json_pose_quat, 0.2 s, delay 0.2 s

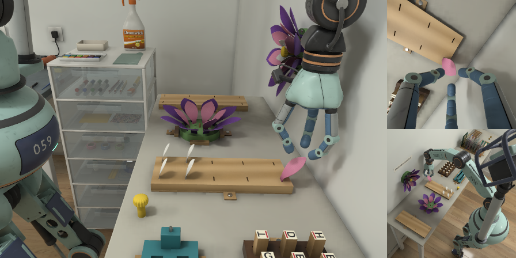R 632 -32 99, 1 0 -100, 99 13 1, 32, tips 0 -24 146, 21 12 147, -21 12 147. Base. Camera 481 -534 365, -10 89 -44, 99 13 3
{"arm": {"position": [0.632, -0.032, 0.099], "rotation": [0.002, 0.659, 0.752, 0.003], "gripper": 0.032, "thumb": [0.000, -0.024, 0.146], "index": [0.021, 0.012, 0.147], "middle": [-0.021, 0.012, 0.147]}, "base": [0.000, 0.000, 0.000]}

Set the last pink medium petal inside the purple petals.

{"arm": {"position": [0.632, -0.032, 0.092], "rotation": [0.003, 0.659, 0.752, 0.003], "index": [0.021, 0.012, 0.146]}}
